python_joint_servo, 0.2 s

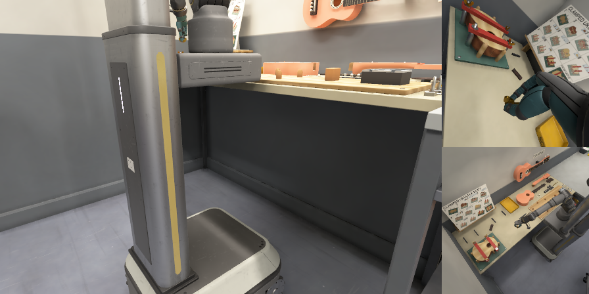R joints -72 28 0 89 -35 35 56, 267 504 963, 1 1 -100, 76 65 1, 3, tips 14 29 104, 13 51 105, 5 38 53. Torso joints 526. Base. Camera -425 -653 877, 59 74 -32, 78 -62 -1
arm.servo_j([-1.259, 0.489, 0.007, 1.556, -0.607, 0.608, 0.982])
arm.gripper.move(0.003)
arm.move_thumb(0.014, 0.029, 0.104)
arm.move_index(0.013, 0.051, 0.105)
arm.move_middle(0.005, 0.038, 0.053)
torso.move(0.526)
base.move(0.000, 0.000, 0.000)

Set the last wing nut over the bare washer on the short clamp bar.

arm.servo_j([-1.259, 0.494, 0.008, 1.550, -0.607, 0.611, 0.981])
arm.gripper.move(0.000)
arm.move_thumb(0.016, 0.041, 0.099)
arm.move_index(0.015, 0.040, 0.101)
base.move(-0.001, 0.012, 0.000)
